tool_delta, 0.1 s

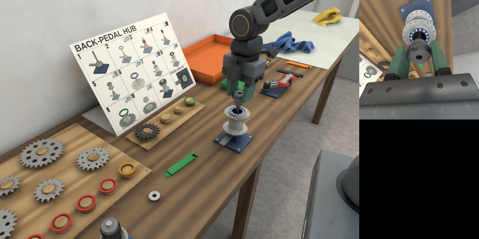R 157 380 637, 0 100 0, 69 0 -73, 40. Camera 548, -1 59 81, 100 2 0

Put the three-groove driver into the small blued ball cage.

R500500508500500500494
